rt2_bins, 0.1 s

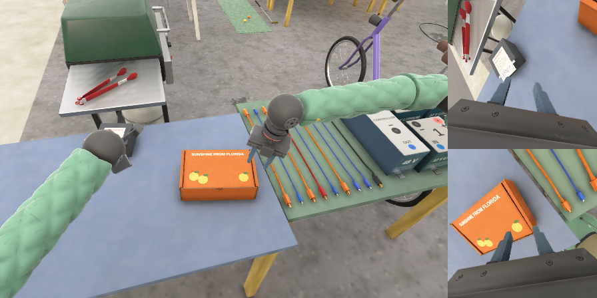R 682 -150 150, 12 13 -98, -76 -63 -17, 42. L 931 194 156, 61 -17 -78, -79 -7 -61, 47. Base. Camera 351 241 759, 53 -41 -75, -57 -82 5

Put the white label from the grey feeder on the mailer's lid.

0 129 128 128 128 130 115 186 134 133 129 129 119 118 200 128 128 128
